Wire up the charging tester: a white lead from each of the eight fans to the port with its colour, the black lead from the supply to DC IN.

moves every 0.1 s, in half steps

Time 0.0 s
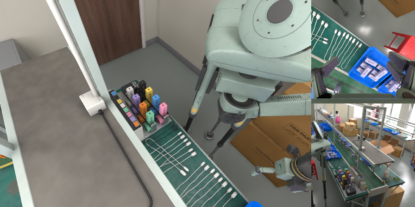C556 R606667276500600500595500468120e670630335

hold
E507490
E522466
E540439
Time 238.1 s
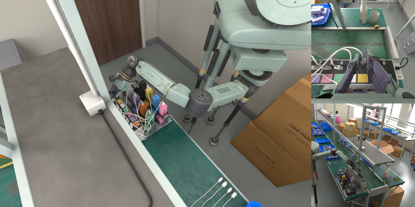C556 R441683379442570458442500581015e544644345

R521502515498500501500
R511504509
hold
hold
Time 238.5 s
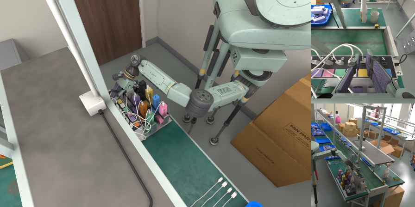C556 R443683381441569458442500581015e545643344

hold
R503504500502500503500
R504508502504498505500
R504510502
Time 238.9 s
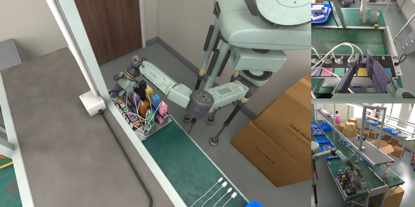C556 R444684381440569459441498581015e545644343

R500510500
R500510500
R500510500
R500510500
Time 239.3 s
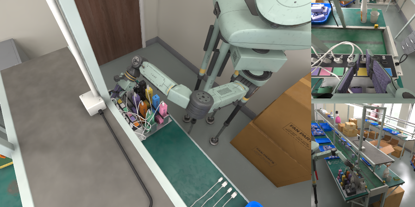C556 R444685381440568458441498581015e545644343

hold
hold
R500514500
R500520500
R500526500
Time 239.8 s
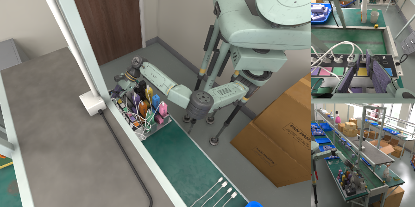C556 R444686381440568458441497581015e545645343

R500528500
R499534498
R499538498
hold
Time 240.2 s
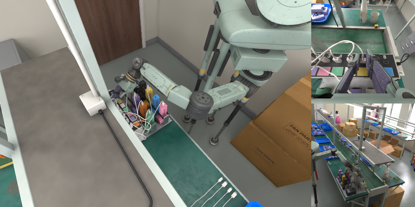C556 R444687381439567458441497581015e545646343

hold
R500516500
R500502500
R500498500
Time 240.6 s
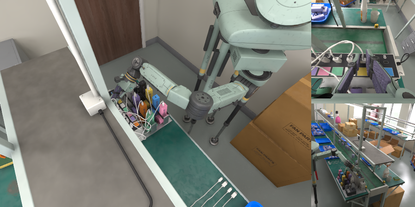C556 R444687381440568458441498581015e545645343

R500498500
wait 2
R500500500
R499502498500500500510
R499504498500500500509
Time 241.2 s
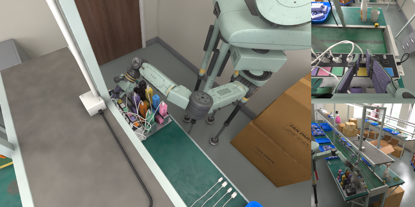C556 R444687381440569458441498581015e545645343

hold
hold
hold
hold
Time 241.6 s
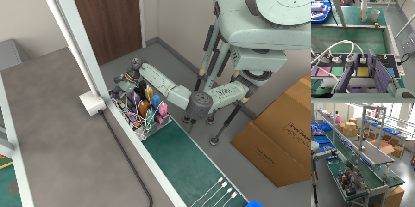C556 R444687381440569458441498581024e545646343

R511486509
R525472517
R534454520502500499500
R541446515502500496492
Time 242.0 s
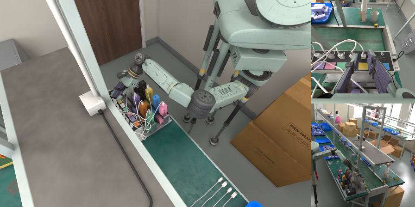C556 R449681384441569459441497581024e546643342

R552436504504500495500
R562434490504500492500
R574442468507500490500
R585454453508500487500
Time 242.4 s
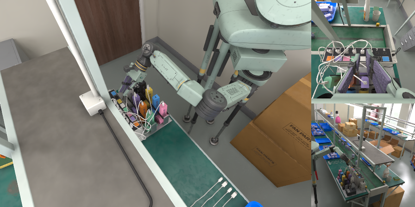C556 R462668380444574462442497581016e553635337

R592470440508500487500
R594484436508500487500
R595494430509500486500
R597500429509500486500
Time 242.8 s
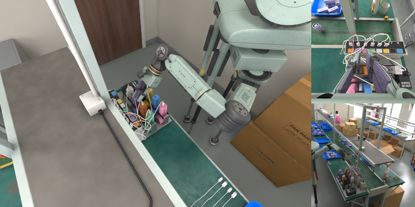C556 R482664367451580467442498581016e569633323

R597504429509500486500
R596508432508500487500e585526443
R598512431508498487500e587532446
R597518429509498486500e595530453
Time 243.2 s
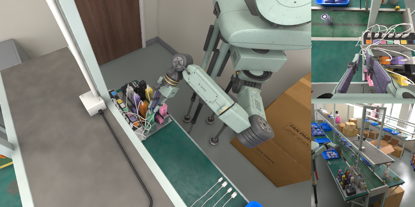C556 R502666353457586472442498581016e587638310

R595526430508500484500e612508463
R595532430508500484500e615510468
R590536434508500487500
R592540433509500486500
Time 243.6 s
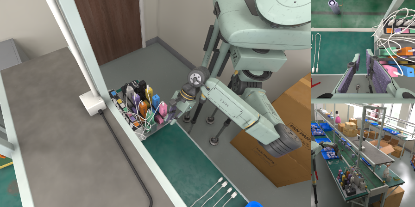C556 R521673339465591477442498581016e609642303

R589544432509500486500e612532487
R587546436508500487500e613518499
R589550435508500487500
R586548437508500487500
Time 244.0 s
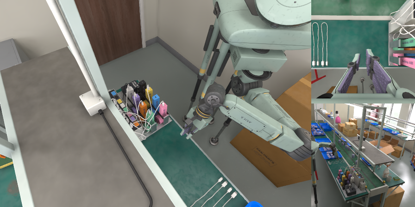C556 R539682326473595483442499581016e633649302

R587550436509500486500
R586550437508500487500
R586548437508500487500
R586548437508500487500e585510532
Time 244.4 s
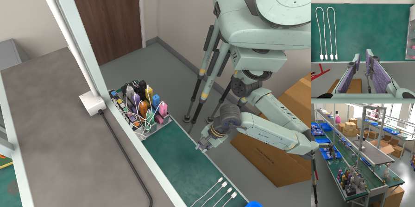C556 R557693313482598489442499582016e651659306

R587550436508500487500e582502537
R587550436508500487500
R582552440508500487500
R580556439506500488500
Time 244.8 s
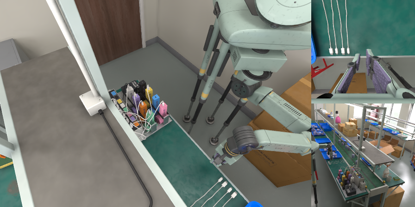C556 R575704300491599495442499582016e667662313

R576566444506500488500
R565572453506500488500
R548578465505500489500
R531574478503500490500
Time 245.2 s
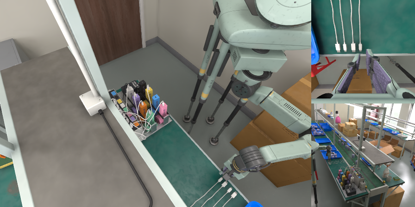C556 R587719291498600499442499582016e674669318

R516550488
hold
hold
hold
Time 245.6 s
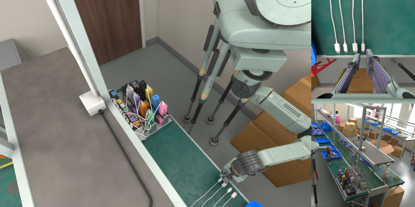C556 R588723290500600500442500582016e674671318

hold
hold
R486516491
R473532480500498500500
R470540480
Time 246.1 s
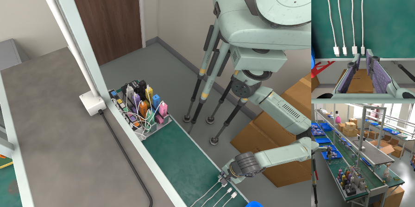C556 R586726288500600500442500582016e671672316

R478536484
R489530491e489522495
R495524496
R498518501
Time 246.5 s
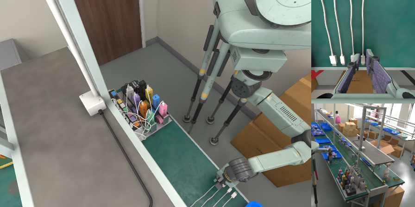C556 R583732286500600500442500581016e668676315

hold
R500504503
hold
R498502501500500500484
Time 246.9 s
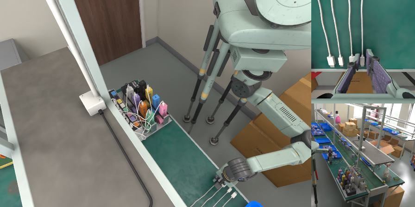C556 R582734286500600499442500581016e668677315

hold
hold
hold
hold
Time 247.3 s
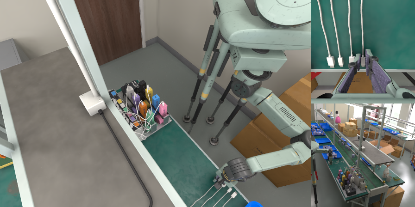C556 R582734286500600500442500581011e668677315

hold
hold
hold
hold
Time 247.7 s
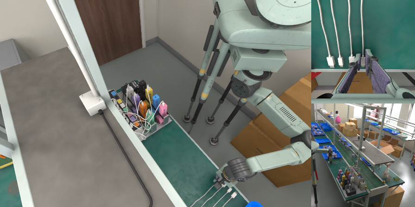C556 R582734286500600500442500581011e668677315

hold
R490456507500500503500
R480414517496500505500
R464398529495500506500
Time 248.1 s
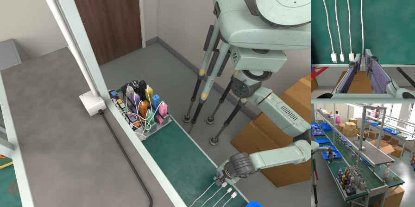C556 R580723289497600498442500581011e668673314

R451404538494500509500
R440414547494500509500
R433420551493500510500
R429424555494500512500e453466477
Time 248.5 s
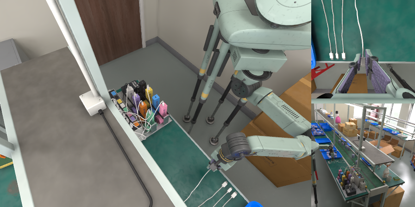C556 R567705298491599492441501581011e662664310

R427424556492500513500e448468476
R429424555492500513500
R427426553494500512500
R427426556494500512500
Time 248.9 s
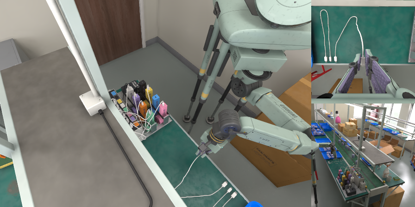C556 R552689310482598487441500581011e651656306

R427426553491500511500
R430428556491500511500
R427428559494500512500
R429434562494502512500
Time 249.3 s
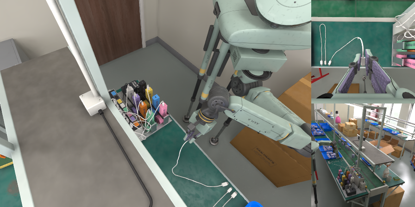C556 R537674322475595482441500581011e636644304

R428438568492502513500e421448503
R430448576491500511500e418448510
R431460582491500511500e417448516
R433470588492500513500e418450520
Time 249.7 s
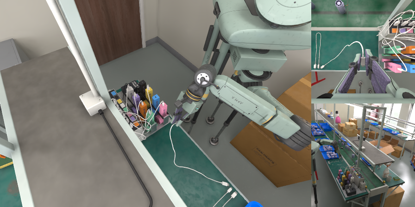C556 R523664338467591476441501581011e619632306

R435480594492500513500e404470521
R440490598494500512500e395488520
R441498603493502510500e393488526
R442502604491502511500e386496534
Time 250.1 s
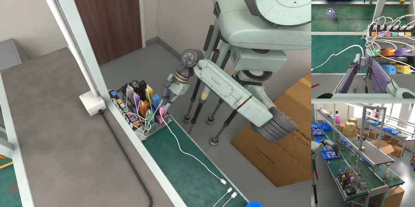C556 R510662358460587471442501581011e599627311

R444502603492500513500e390494543
R446504599494500512500e400488553
R447504601494500512500e395498560
R445506607492502513500e395500570
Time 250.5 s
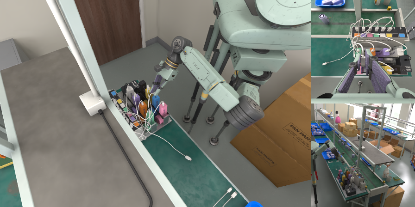C556 R499663380454582466441500581011e576626322

R444508603491500511500e406490579
R444508603491500511500
R444510600494502512500
R440522594494502512500
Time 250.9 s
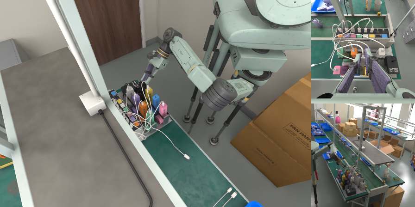C556 R487665401447576462441500581011e558623340

R438536585494502512500
R439552569494500509500
R445568553496500508500
R458580534
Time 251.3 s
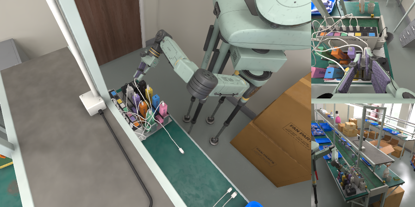C556 R475677414443571458441500581011e546626356

R470580520500502503500
R485552506
hold
R502502499
